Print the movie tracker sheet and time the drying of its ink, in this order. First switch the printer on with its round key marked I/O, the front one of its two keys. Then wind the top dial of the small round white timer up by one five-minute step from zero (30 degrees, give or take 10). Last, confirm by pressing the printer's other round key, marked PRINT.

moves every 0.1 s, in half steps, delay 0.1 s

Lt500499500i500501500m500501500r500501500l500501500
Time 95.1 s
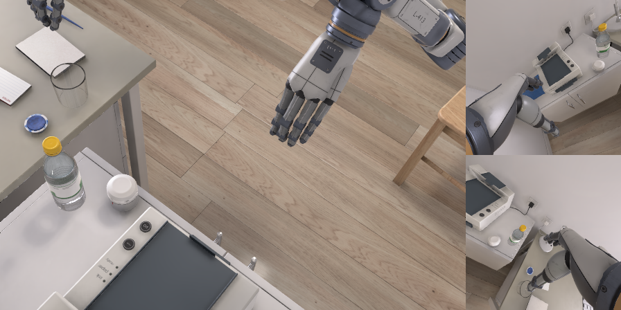C558 R446672428501600500441500419096t515488623i521606624m504606625r487607622l472604602e434655505 L540676384500600500559500581096t515512623i521394624m504394625r487393622l472396602e605669420

L495504498t500489501i500511501m500511500r500511500l500508504
L486510494498500501500t500486503i500508502m500506500r500508500l500505503
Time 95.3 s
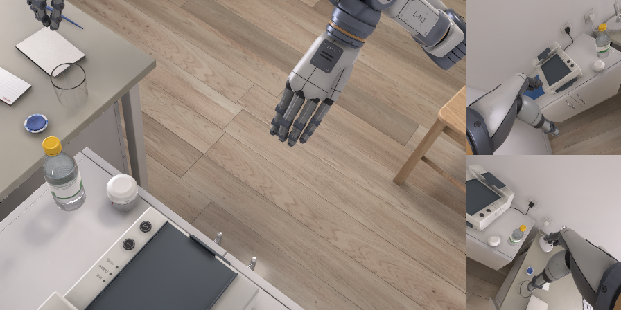C558 R446672428501600500441500419096t515488623i521606624m504606625r487607622l472604602e434655505 L540676384500600500559500581096t515511623i521396625m504395625r488394622l472397603e605669420

L468520483496498502500t500493501i500506501m500504500r500504500l500501501
L452530474494498506500t500495501i500503500m500501500r500503500l500503501
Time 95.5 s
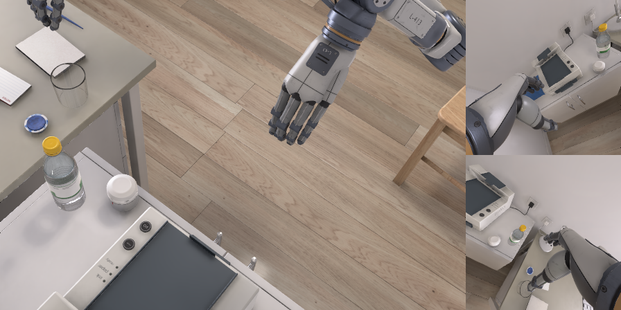C558 R446672428501600500441500419096t515488623i521606624m504606625r487607622l472604602e434655505 L538678383500600499559501581084t515501625i521403626m504401625r488402622l472401605e604670420

L436538466492498506500t501480500i500511501m500506500
L426544463489498506500t500501499i500500499m500504500l500501501
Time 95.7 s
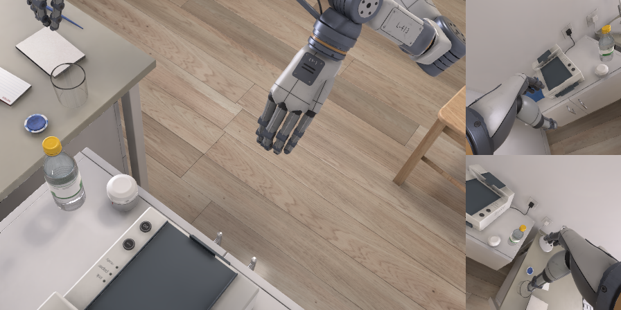C558 R446672428501600500441500419096t515488623i521606624m504606625r487607622l472604602e434655505 L532681380498600497558504581079t515498625i521406626m504402625r488403622l472403606e601672419

L420548461489498506500t500491500i500505500m500505500l500500501
L419550459489498508500t499511499i500495499m500499500
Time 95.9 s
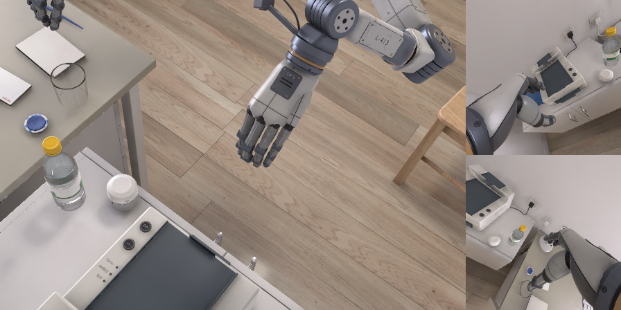C558 R446672428500600500441500419096t515488623i521606624m504606625r487607622l472604602e434655505 L524686376496600493557508581071t515493625i521409626m504406625r488404622l472403606e596675417

L421550458489498508500m500499500
L422548460489498508500t500509499
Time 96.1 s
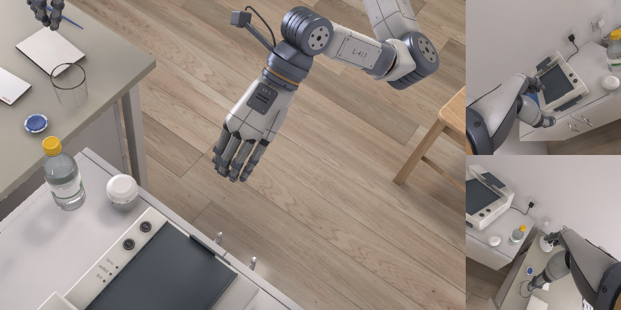C558 R446672428500600500441500419096t515488623i521606624m504606625r487607622l472604602e434655505 L515692371494599490557512582073t515495625i521408626m504406625r488404622l472405607e590679415

L421550458489496508500
L421550458489496508500l500498499
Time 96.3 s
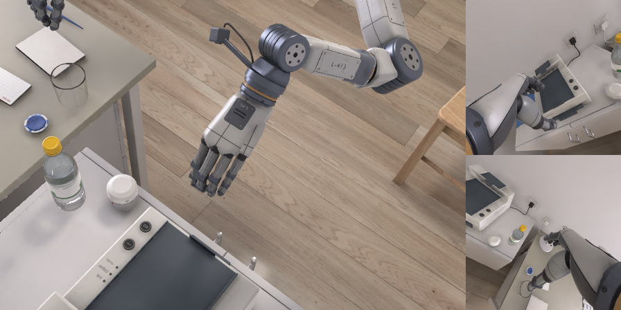C558 R446672428500600500441500419096t515488623i521606624m504606625r487607622l472604602e434655505 L506697366491599486556517581080t515500625i521405625m504405625r488404622l472406607e584682414

L421550458489498508500
L422550460489498508500
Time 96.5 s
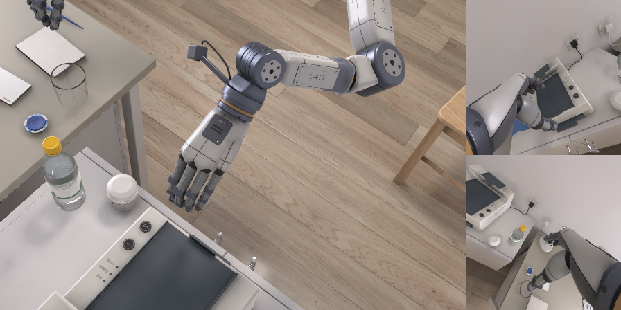C558 R446672428500600500441500419096t515488623i521606624m504606625r487607622l472604602e434655505 L498702362489598482554521582080t515501625i521405625m504405625r488404622l473406607e577685414

L422554460488498507500
L425554461488496507500
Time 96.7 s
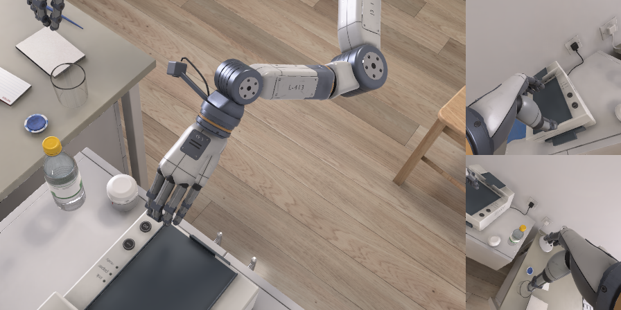C558 R446672428500600500441500419096t515488623i521606624m504606625r487607622l472604602e434655505 L489708357486597478553526581081t515501625i521405625m504405625r488404622l473406607e569687415

L431554464489496508500
L440554468489498508500
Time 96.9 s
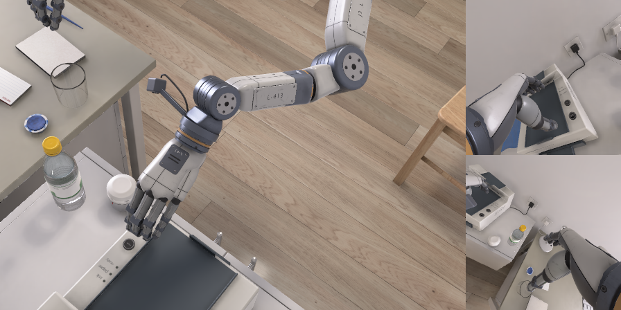C558 R446672428500600500441500419096t515488623i521606624m504606625r487607622l472604602e434655505 L481714353485596475551530581081t515501625i521405625m504405625r488404622l473406607e562689416

L458548477490498507500
L478534489492498506500
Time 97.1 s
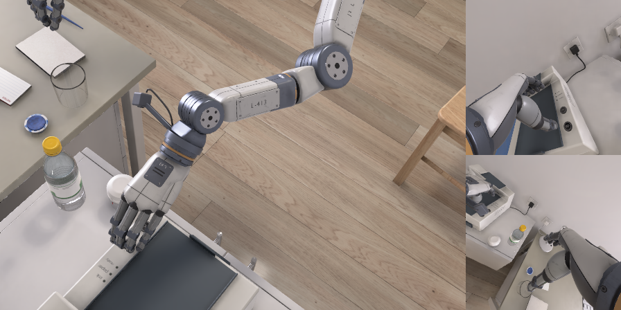C558 R446672428500600500441500419096t515488623i521606624m504606625r487607622l472604602e434655505 L475720349482594471550534580081t515501625i521405625m504405625r488404622l473406607e555690418

L493520495
L499512498
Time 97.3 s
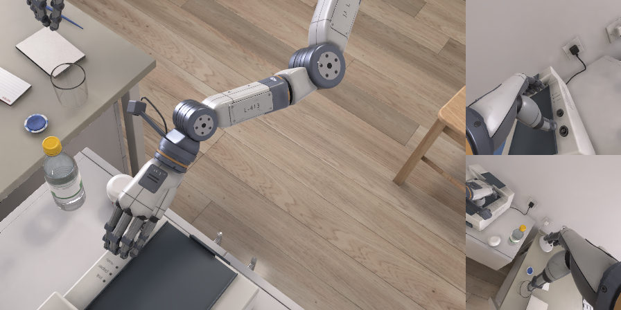C558 R446672428501600500441500419096t515488623i521606624m504606625r487607622l472604602e434655505 L473723349481593469549537579081t515501625i521405625m504405625r488404622l473406607e552691419

hold
L500502500
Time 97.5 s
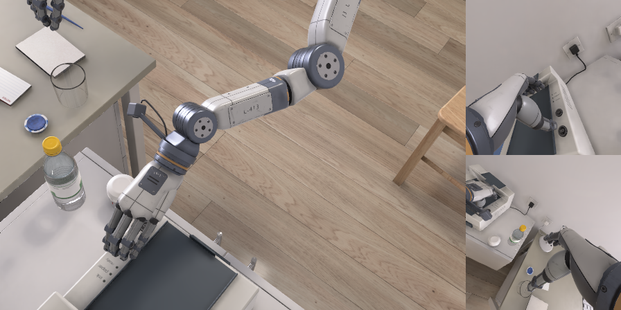C558 R446672428501600500441500419096t515488623i521606624m504606625r487607622l472604602e434655505 L473724348481593469549537579081t515501625i521405625m504405625r488404622l473406607e552692420

hold
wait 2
L500510500
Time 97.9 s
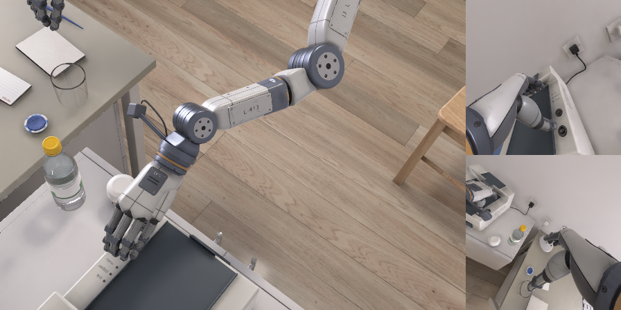C558 R446672428501600500441500419096t515488623i521606624m504606625r487607622l472604602e434655505 L473724348480593469549537579081t515501625i521405625m504405625r488404622l473406607e552692420

L501520502
L501528502e501506502
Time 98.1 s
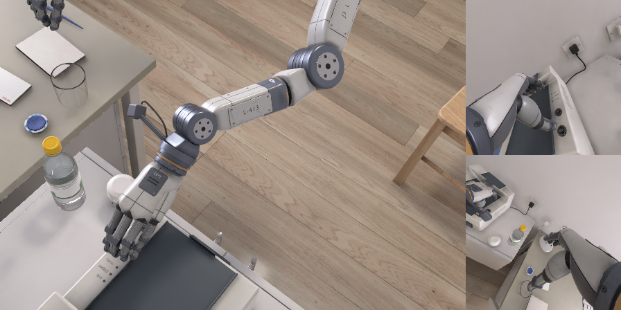C558 R446672428501600500441500419096t515488623i521606624m504606625r487607622l472604602e434655505 L473725348480593469549537579081t515501625i521405625m504405625r488404622l473406607e552692420

L499530503e499504503
L500524500
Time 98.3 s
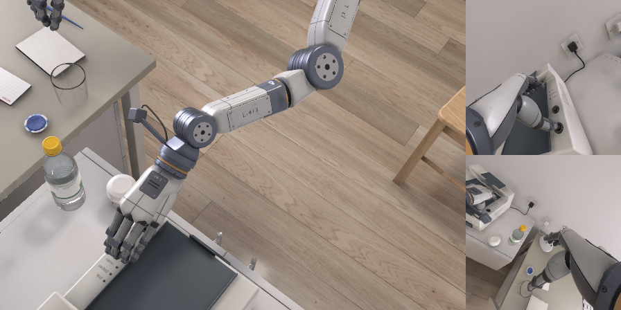C558 R446672428501600500441500419096t515488623i521606624m504606625r487607622l472604602e434655505 L473729349481593469548537579081t515501625i521405625m504405625r488404622l473406607e552693420

L500518500
L500512500
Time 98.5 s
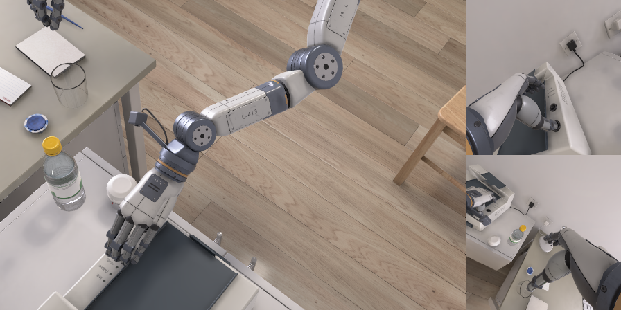C558 R446672428501600500441500419096t515488623i521606624m504606625r487607622l472604602e434655505 L473730349480593468549537579081t515501625i521405625m504405625r488404622l473406607e551694421

hold
hold
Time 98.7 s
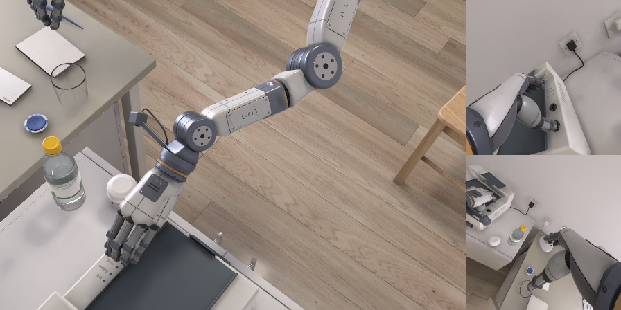C558 R446672429501600500441500419096t515488623i521606624m504606625r487607622l472604602e434655505 L473730349480593469549537579080t514501625i521405625m504405625r488404622l473406607e551694421

Lt501501500
L502508499
L502500499500498500500
L501488502503496501500
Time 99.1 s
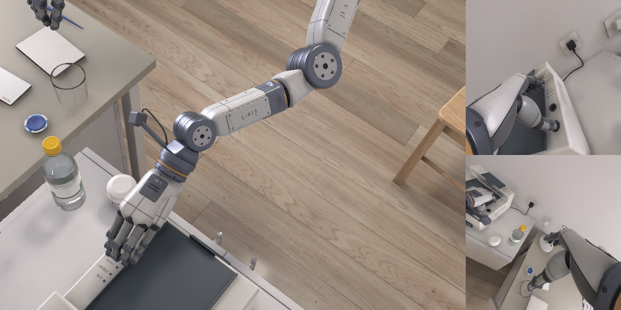C558 R446672429501600500441500419096t515488623i521606624m504606625r487607622l472604602e434655505 L473731349480593469549537579080t514500625i521405625m504405625r488404622l473406607e551694421

L496472514507490501500
L489466531513484500500
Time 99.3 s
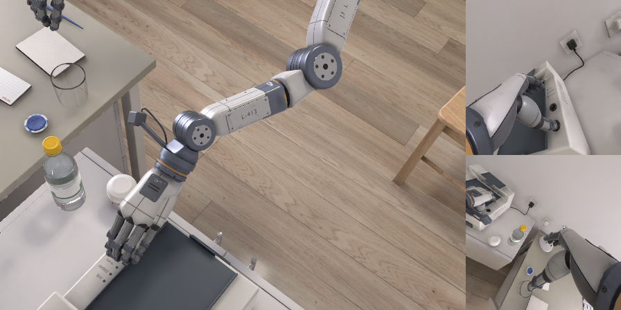C558 R446672428501600500441500419096t515488623i521606624m504606625r487607622l472604602e434655505 L473730349481593470548536580081t515501625i521405625m504405625r488404622l473406607e551693420

L480480556518480500500
L477500576522478499500
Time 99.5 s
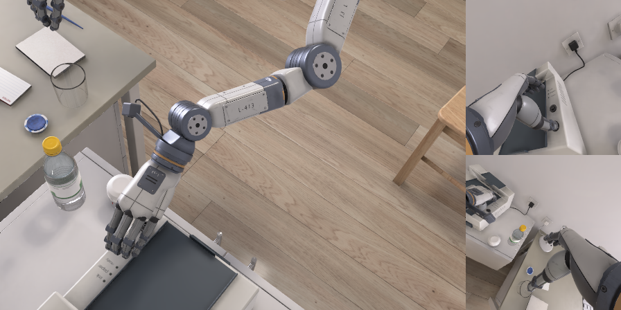C558 R446672428501600500441500419096t515488623i521606624m504606625r487607622l472604602e434655505 L472726352482595473543532585081t515501625i521405625m504405625r488404622l473406607e550693420

L475516586525478500500
L475522588525478500500
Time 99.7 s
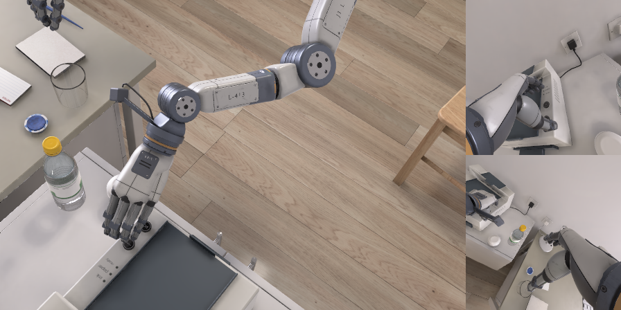C558 R446672428501600500441500419096t515488623i521606624m504606625r487607622l472604602e434655505 L470726360484597479535525590081t515501625i521405625m504405625r488404622l473406607e548694422

L475532586524478498500
L476540578522478499500
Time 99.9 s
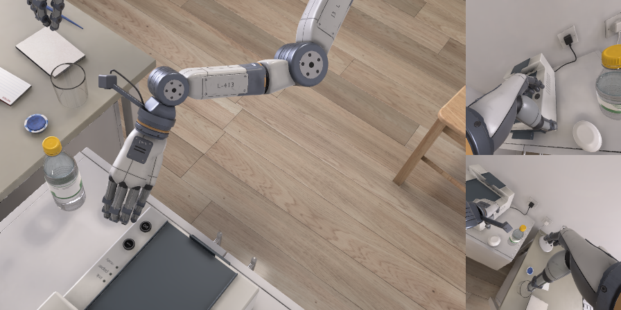C558 R446672428501600500441500419096t515488623i521606624m504606625r487607622l472604602e434655505 L467728370485598487528517595081t515501625i521405625m504405625r488404622l473406607e544696425

L481550562521480500500e472512524
L488556541516486500500
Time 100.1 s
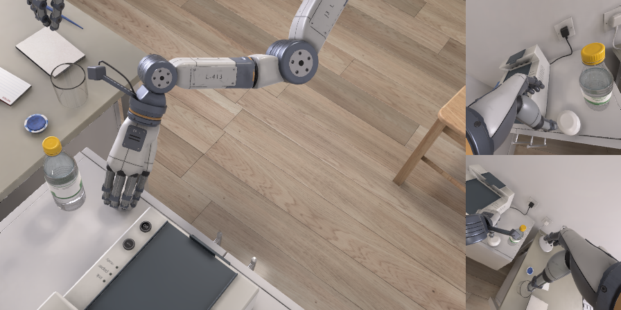C558 R446672428501600500441500419096t515488623i521606624m504606625r487607622l472604602e434655505 L464733379486599494519508598081t515501625i521405625m504405625r488404622l473406607e541698428

L493546522511492499500
L498532508506496499500
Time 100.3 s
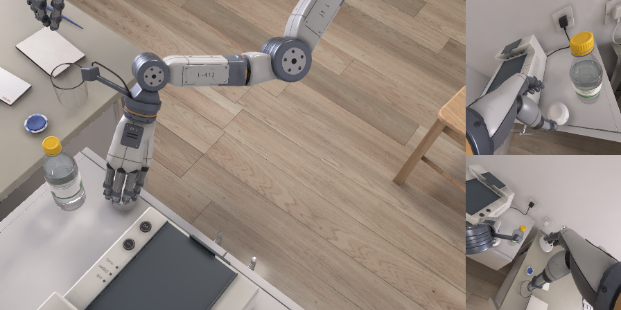C558 R446672428501600500441500419096t515488623i521606624m504606625r487607622l472604602e434655505 L463738384486599499513503599081t515501625i521405625m504405625r488404622l473406607e538699430

L501516502
L502508499
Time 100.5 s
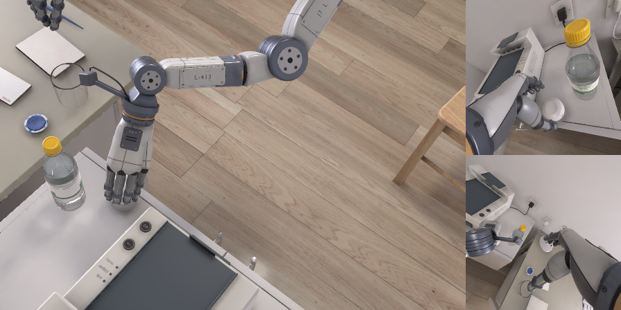C558 R446672428501600500441500419096t515488623i521606624m504606625r487607622l472604602e434655505 L463742385486599502512500599081t515501625i521405625m504405625r488404622l473406607e537700431

hold
hold
